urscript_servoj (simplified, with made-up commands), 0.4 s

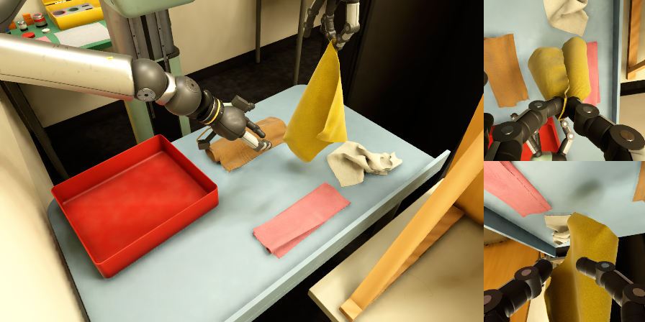R joints 76 43 -101 109 -25 -6 -17, 528 16 192, 25 70 -67, -95 32 -1, 22, tips 0 -21 145, 23 102 129, 0 19 147, -23 103 129. L joints 129 28 -120 97 -74 28 -36, 560 183 400, 7 0 -100, 98 -20 7, 0, tips 0 8 146, 23 -77 145, 0 -7 148, -23 -78 145. Torso joints 819. Base. Camera 985 -374 714, -58 41 -70, 60 80 -2
right: servoj([1.3316, 0.7562, -1.7655, 1.9055, -0.4449, -0.1094, -0.2932])
right: rq_move(211)
right: set_thumb([0.000, -0.021, 0.145])
right: set_index([0.023, 0.102, 0.129])
right: set_middle([0.000, 0.019, 0.147])
right: set_ring([-0.023, 0.103, 0.129])
left: servoj([2.2510, 0.4896, -2.1031, 1.7006, -1.2885, 0.4909, -0.6312])
left: rq_move(255)
left: set_thumb([0.000, 0.008, 0.146])
left: set_index([0.023, -0.077, 0.145])
left: set_middle([0.000, -0.007, 0.148])
left: set_ring([-0.023, -0.078, 0.145])
set_torso([0.819])
set_base([0.000, 0.000, 0.0000])

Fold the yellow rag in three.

right: servoj([1.3212, 0.7553, -1.7572, 1.9418, -0.4399, -0.1916, -0.2278])
right: set_thumb([0.000, -0.020, 0.145])
right: set_ring([-0.023, 0.102, 0.129])
left: servoj([2.2692, 0.4698, -2.1400, 1.6871, -1.2595, 0.5108, -0.3961])
left: set_thumb([0.000, -0.004, 0.140])
left: set_middle([0.000, 0.012, 0.138])
left: set_ring([-0.023, -0.077, 0.145])
set_base([0.000, 0.000, 0.0006])
